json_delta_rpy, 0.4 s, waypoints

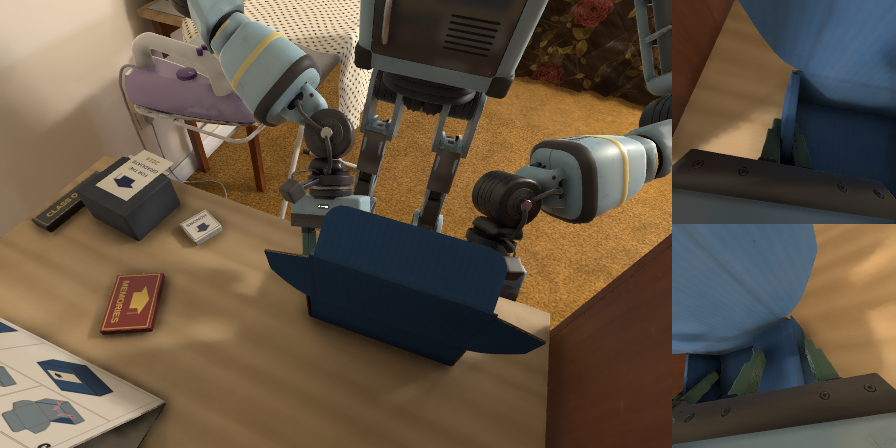R 552 -45 72, 62 24 -75, 1 -96 -29, 55. L 545 169 28, 60 1 -80, -4 -100 -4, 10. Base. Camera 838 42 565, -60 -17 -78, -33 94 4

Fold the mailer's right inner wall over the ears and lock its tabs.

{"right": {"position": {"x": 0.6, "y": -6.2, "z": -25.5}, "rotation": {"roll": -15.9, "pitch": 0.1, "yaw": -0.5}, "grip": 0.35}, "left": {"position": {"x": -2.7, "y": -1.4, "z": -8.1}, "rotation": {"roll": 0.9, "pitch": -0.7, "yaw": -0.8}, "grip": 0.00}, "base": {"forward": -0.2, "left": -0.1, "turn_left": 0.0}}
